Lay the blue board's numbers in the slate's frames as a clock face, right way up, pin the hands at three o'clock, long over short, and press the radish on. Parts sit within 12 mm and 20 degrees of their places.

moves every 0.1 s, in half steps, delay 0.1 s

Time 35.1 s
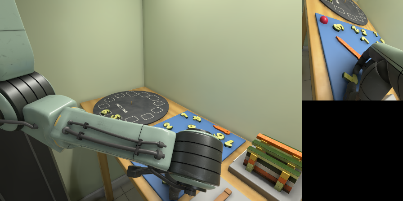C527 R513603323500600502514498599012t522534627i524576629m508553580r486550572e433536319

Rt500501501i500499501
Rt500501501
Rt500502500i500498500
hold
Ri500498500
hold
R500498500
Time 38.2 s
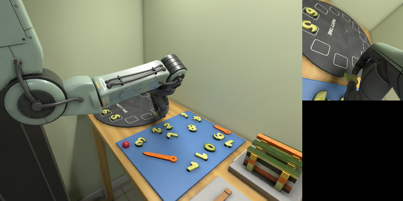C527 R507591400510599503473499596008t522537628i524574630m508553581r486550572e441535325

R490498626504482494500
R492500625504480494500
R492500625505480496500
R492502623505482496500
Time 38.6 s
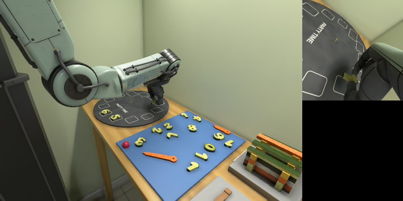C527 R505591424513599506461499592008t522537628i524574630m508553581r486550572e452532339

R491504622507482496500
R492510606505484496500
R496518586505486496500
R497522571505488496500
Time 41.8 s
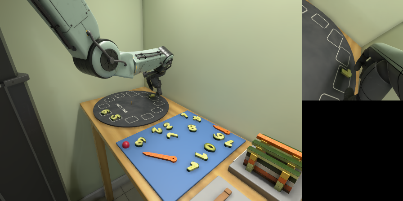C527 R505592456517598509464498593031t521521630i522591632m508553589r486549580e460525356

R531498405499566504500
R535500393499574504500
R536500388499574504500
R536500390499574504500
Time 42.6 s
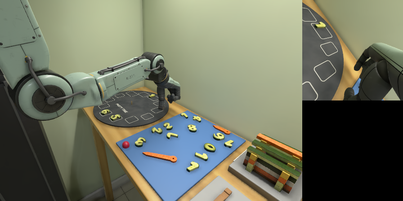C527 R519591411509599495562498578031t521521630i522591632m508553589r486549580e438535325

R539500381503578501500
R537502381503578501500
R538502383503578501500
R538502383502578499500
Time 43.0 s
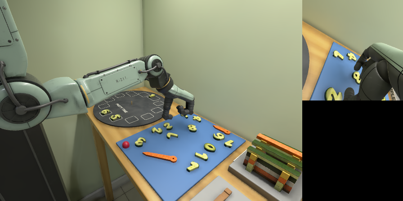C527 R527591385504600495595498530031t521521630i522591632m508553589r486549580e432536319

R537502381502578499500
R536506384502576499500
R533514393501570497500
R528520410501560497500
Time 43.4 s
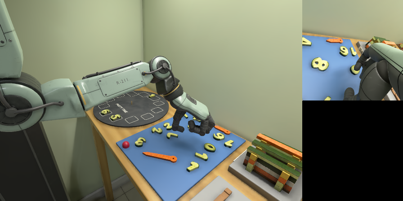C527 R535591359501600498596499472031t521521630i522591632m508553589r486549580e431536319

R519520438499542498500
R511516464497524499500
R506508485
R501502497
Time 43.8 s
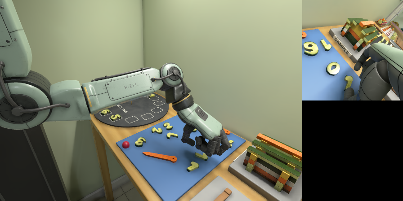C527 R539595345502600499582498442031t521521630i522591632m508553589r486549580e434536320

hold
hold
R499520498500504500500
R499536498500506500500
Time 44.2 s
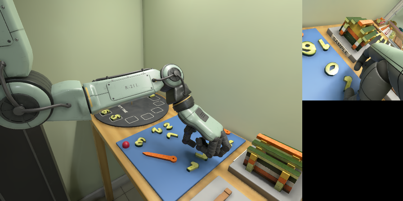C527 R539595345502600499581498442031t521521630i522591632m508553589r486549580e434536320

R499536498500504500500
R500526500
R498514501
hold
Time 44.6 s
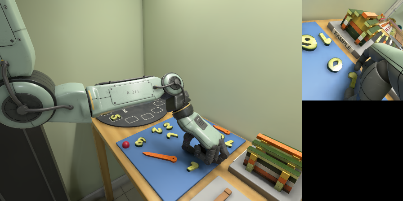C527 R539602344502600499579498439031t521521630i522591632m508553589r486549580e435536321

hold
R498508501t501502499i500498499
R498510501t501505499i500495499
hold
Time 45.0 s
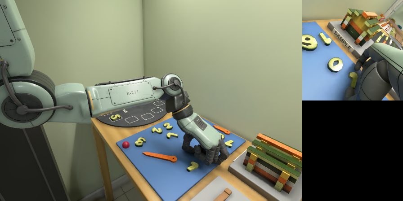C527 R539603344502600499579497439030t521522630i522591631m508553589r486549580e435536321

hold
Ri501495500
Rt501504500i501495500
Rt500502500i500499500
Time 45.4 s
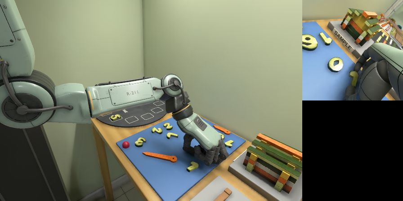C527 R539603344502600499579497439024t522526629i522585630m508553589r486549580e435536321

Rt500501500i500499500m500500499r500500499
Rt500502499i500498499m500500496r500500496
R499506498i500497499
Rm500500496r500500496
Rt500502500m500500496r500500497
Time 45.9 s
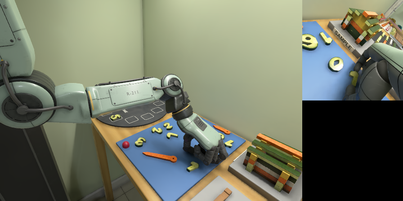C527 R539603345502600499579498439022t522527628i522585630m508553586r486549576e435536321

R497498499m500500496r500501497
R497492499
R500484500
R500476500m500500498r500501498
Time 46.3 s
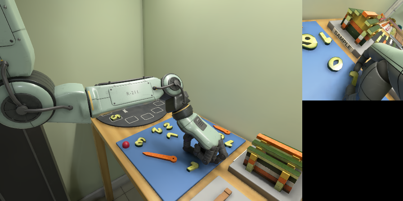C527 R539602344502600499579498439022t522528629i522585630m508553582r486550573e435536321

R500468500
R500464500
R500476500
hold
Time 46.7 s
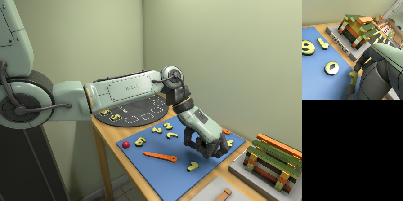C527 R539596344502600499579498439022t522528629i522585630m508553580r486551571e435536321

hold
R490490527500494500500
R479480556500486500500
R464482586500478500500
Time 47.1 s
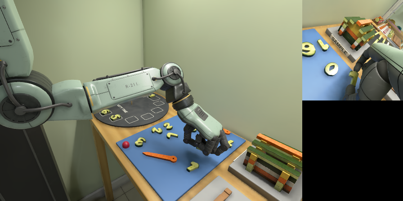C527 R538594347502600499580498441022t522528629i522585630m508553580r486551571e434536321

R454488611500470500500
R449492623500468500500
R451498627501466502500
R451500627501466502500
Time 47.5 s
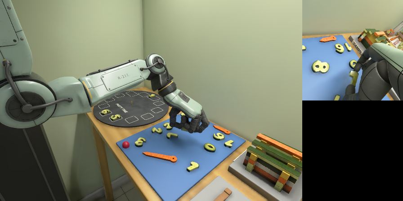C527 R530591366503600498589497455022t522528629i522585630m508553580r486551571e434536321

R449500628503466501500
R449500628503468503500
R448502626503468503500
R451500627503466501500
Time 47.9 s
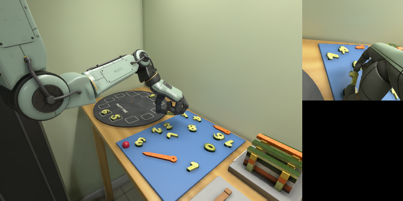C527 R518591397503600498598497482022t522528629i522585630m508553580r486551571e438535327

R451500627503466501500
R449500628503466501500
R448500626501466502500
R450500625501466502500
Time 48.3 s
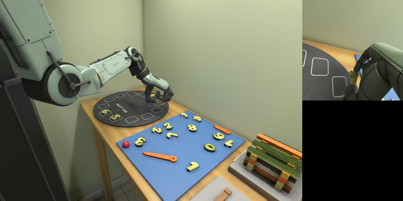C527 R508591421503600499600497504022t522528629i522585630m508553580r486551571e441533339

R451500627503466501500
R449504628503466501500
R450508625503468501500
R457518610503472501500
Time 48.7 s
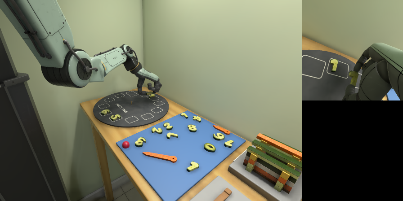C527 R495592452503600499595498532022t522528629i522585630m508553580r486551571e443528356

R464530593503476501500
R474532566503482501500
R486528539503490501500
R493526517503494501500
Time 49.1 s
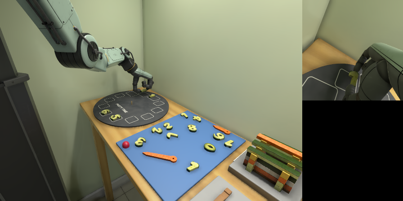C527 R487597472503600500588498548022t522528629i522585630m508553580r486551571e444520372

R499522504
R502516499
R502510499
R500506500
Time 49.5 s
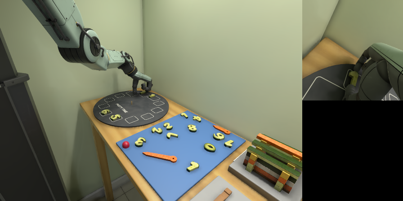C527 R486602475502600500586498551022t522528629i522585630m508553580r486551571e444518376

R500502500
hold
hold
Ri500498500
R500504500t500501500i500499500
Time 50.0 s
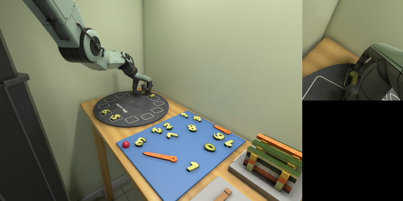C527 R486603475502600501586498551022t522528628i522585630m508553580r486551571e444518376

Rt500499500i500501500
R499502498
R500500500t500498500i500501500
R500496500t500498500i500502500
R500488500t499495501i499505502
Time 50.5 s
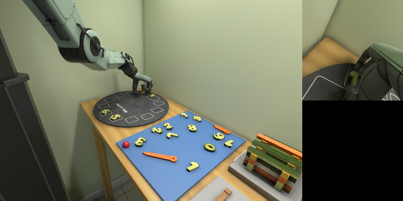C527 R486603475502600501586498551023t522527628i522586630m508553580r486551571e444518376

R500482500t499494505i499506505m500500504r500499504
R500476500t499496504i499504504m500500507r500499506
R503470497m500500507r500499506
R512468479500490500500m500500505r500499504
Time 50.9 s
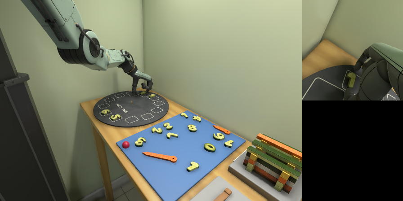C527 R486599475502600501586498551033t521521632i521592634m508552584r486550574e444519374

R521470457500480500500m500500503r500499503
R534476433500472500500
R543482422501464502500m500500501
R545490417501462502500
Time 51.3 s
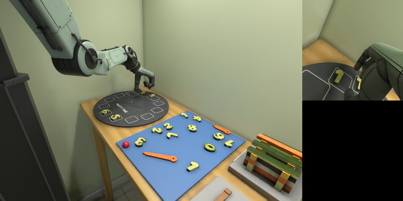C527 R489593469502600501580498559033t521520632i521592634m508552589r486548579e445526362

R543496417500464500500
R542498420500464500500
R541500422500464500500
R541500422500464500500
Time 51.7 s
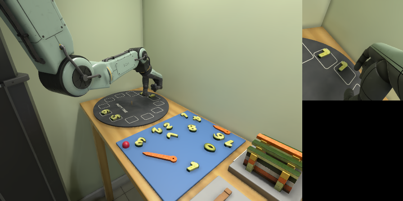C527 R499591451501600502561498580033t521520632i521592634m508552589r486548579e445532344

R541500422498464501500
R543500422498464501500
R543502422500464500500
R542502420500462500500
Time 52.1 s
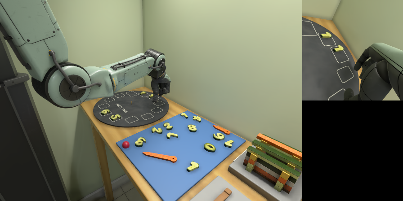C527 R509591431500600502533498594033t521520632i521592634m508552589r486548579e446533335

R545500415497460499500
R550500407497456499500
R555500401498454501500
R560500393498450501500
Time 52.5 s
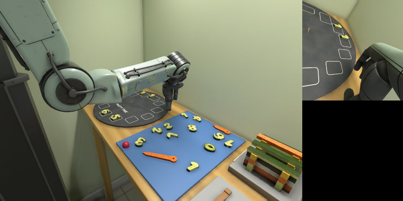C527 R518591415501600503507497600033t521520632i521592634m508552589r486548579e451533332

R563500387496448501500
R562502386496448501500
R562502386496446501500
R562502384496446501500
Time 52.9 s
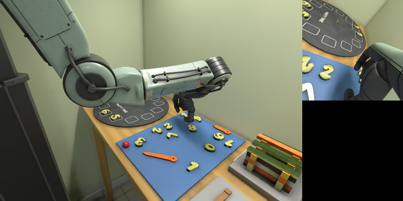C527 R532591388500600504465497594033t521520632i521592634m508552589r486548579e467529331

R559504389496448499500
R552512404496456499500
R544518419494462500500
R531518443494472502500
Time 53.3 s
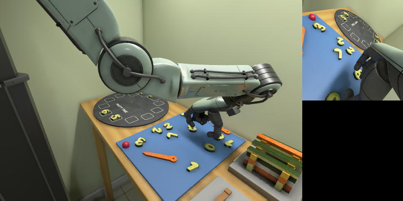C527 R545593364499600504433497574033t521520632i521592634m508552589r486548579e487520329

R517514464496482501500
R507508485
hold
hold
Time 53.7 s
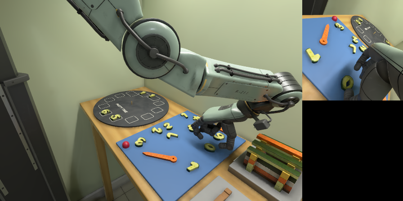C527 R549596355498600502423497563033t521520632i521592634m508552589r486548579e497513328

hold
R500518500t501502497i500498497
R500536500t501502500i500497500m500500499
R500536500t500501498i500499498m500500501
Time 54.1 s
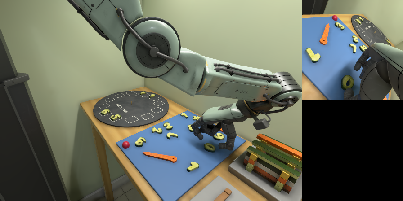C527 R549597355498600501423498564032t521521632i521592633m508552589r486548579e497512328

R502526499t500501500i500499499m500500499
R500514500499500498500t500502500i500498499m500500497r500501497
Rt501499499i500500499m500500501r500500501
R498506501m500500502r500500501
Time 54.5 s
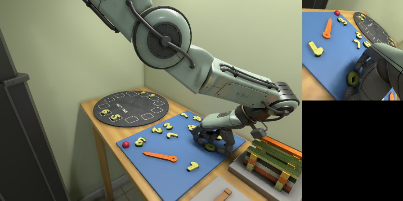C527 R549602355498600501423498564029t522523630i522590632m508552588r486549579e501509329

Rm500500502
Rt500501500i500499500
R500504500t500505500i500496500
R500506500
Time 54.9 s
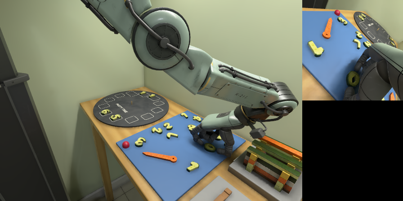C527 R549603355498600501423498563030t522522629i522590630m508552590r486549579e501509329

Ri500495500
Rt500504500i500496500
Ri500496501
Ri500496501
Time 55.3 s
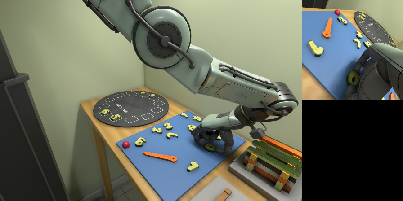C527 R549603355498600501423498564023t522526628i522585630m508552590r486549579e501509329

Rt500499500i500499500m500500499
Rt500501500i500498500m500500496r500500497
hold
R499504498t500503500i500498500m500500496r500500496
Ri500497500m500500496r500500497
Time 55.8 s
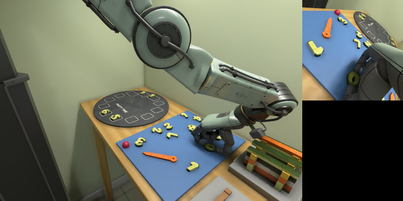C527 R549603355498600501423498564021t522528628i523584630m508552586r486549577e501509329

Rt501502500m500500496r500500497
Rm500500497r500501497
hold
R497498499
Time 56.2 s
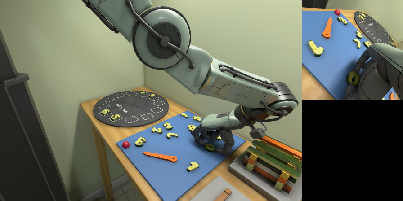C527 R549603355499600501423498564020t522529628i523583630m508552582r486549573e501509329

R497492499
R500484500
R500476500t500503499i501496499m500501499r500501499
R498468501
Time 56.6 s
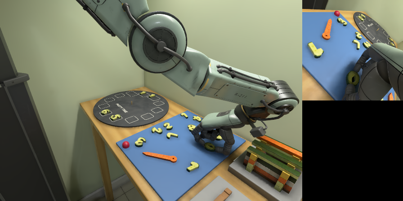C527 R549601355499600501423498564020t523528629i523583630m508552581r486550572e499511328

R500464500
R500478500
hold
R500500500
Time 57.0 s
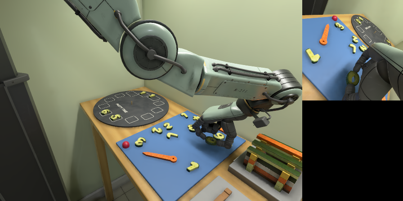C527 R549595355499600501423498564020t523529629i523583630m508553580r486551571e495513328

hold
R497498503500502500500
R484490522500510500500
R469482545500520500500
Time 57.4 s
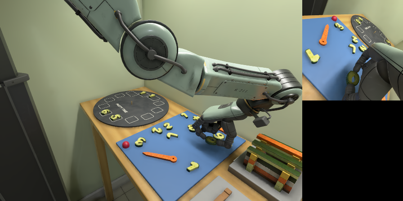C527 R549595356499600501423498564020t523529629i523583630m508553580r486551571e495514328

R453484567500530500500
R444490583500538500500
R436494596502542499500
R429498607502548499500
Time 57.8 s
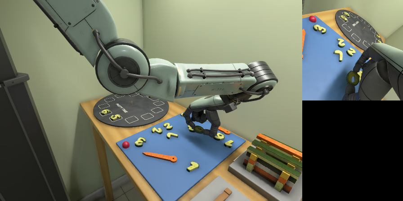C527 R540591369499600500439499579020t523529629i523583630m508553580r486551571e480523330

R425500613503550501500
R425500613503550501500
R425500613504552499500
R426502610504550499500
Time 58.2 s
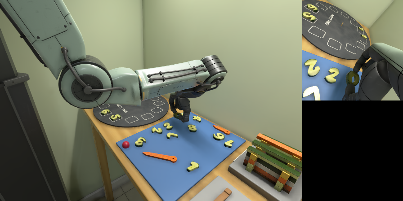C527 R524591393499600500471499596020t523529629i523583630m508553580r486551571e460531331

R428500605504548499500
R436500596504544499500
R439500588504540499500
R443500585502538499500
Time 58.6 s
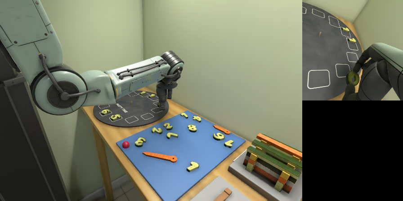C527 R509591416500600501507499600020t523529629i523583630m508553580r486551571e446534330

R445502580502536499500
R449500579504534499500
R449500579504534499500
R448502577502534499500
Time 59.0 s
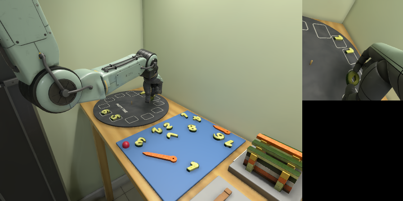C527 R498591432500600501531499595020t523529629i523583630m508553580r486551571e442534333

R450500576502534499500
R450502576502534499500
R448504577502534499500
R448506577500534500500
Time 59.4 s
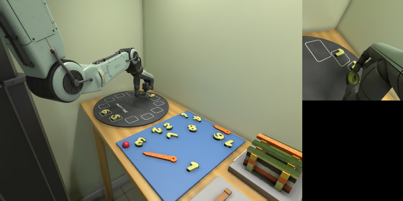C527 R486592451501600501557498582020t523529629i523583630m508553580r486551571e441533342

R451516572500532500500
R456526568502530499500
R462530555502526499500
R473526539501518502500
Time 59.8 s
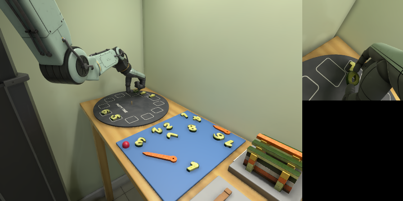C527 R475596467502600501576498565020t523529629i523583630m508553580r486551571e439527359

R486524520501510502500
R496522508
R498518501
R499514498
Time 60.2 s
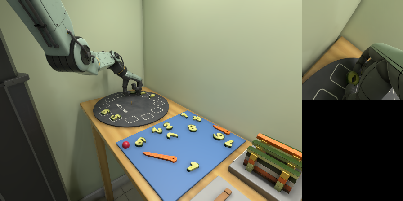C527 R471601473502600501581498558020t523529629i523583630m508553580r486551571e438523369

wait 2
R500504500i500497499
R500506500t500501500i500499500
R499504498t500499500i500501500
hold
